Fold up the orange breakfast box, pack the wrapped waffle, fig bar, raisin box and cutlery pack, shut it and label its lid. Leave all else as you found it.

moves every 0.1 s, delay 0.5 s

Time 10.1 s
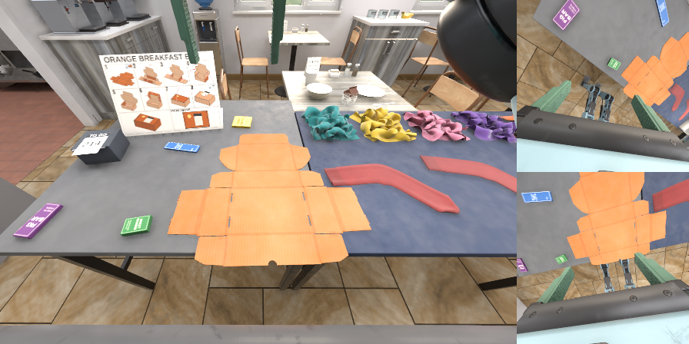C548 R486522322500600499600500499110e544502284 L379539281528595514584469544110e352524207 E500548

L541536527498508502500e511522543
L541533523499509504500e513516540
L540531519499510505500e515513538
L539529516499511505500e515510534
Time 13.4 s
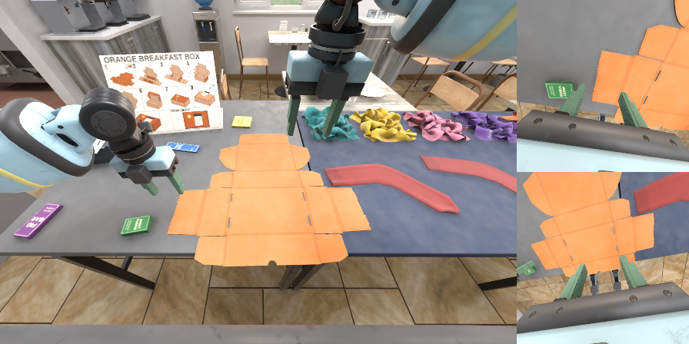C548 R522554319497600500600503500060e592516284 L437593313507600500600493501060e372554269 E500548

R544538495500500501500
R542537495500500501500
R531528496
R517515498
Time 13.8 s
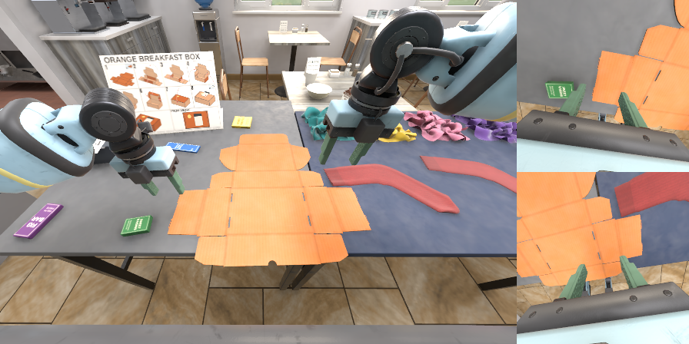C548 R542572317495600500600505501060e611527276 L437593313507600500600493501060e373554269 E500548

R506505500 L499500500
hold
R500500500
hold
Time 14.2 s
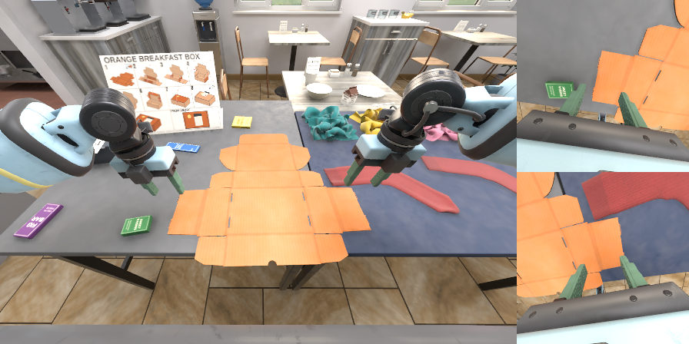C548 R562589315493600500600507501060e624537264 L437593313507600500600493501060e373554269 E500548

hold
R500518499500499501500 L503518498
R501535498 L506536496
R502540497499500500500 L506541496
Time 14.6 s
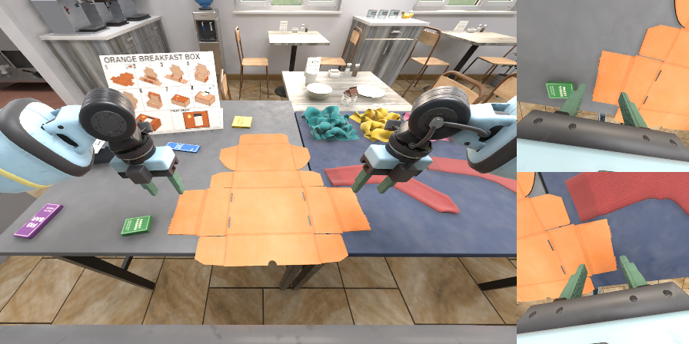C548 R567593315493600500600507501060e627539261 L437593313507600500600493501060e373554269 E500548

R501533498 L504534498
R500525499 L502526498
R500517499 L501517499
R501509500 L501508500
R500503500
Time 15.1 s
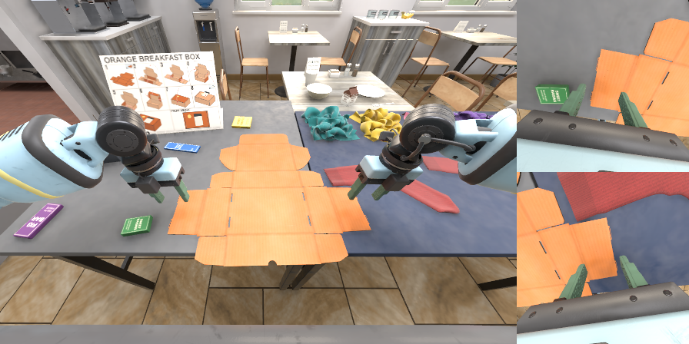C548 R567602314493600500600507502060e627542261 L439603312506600500600494501060e373558268 E500548

L500500500
hold
hold
R500501500 L500501500
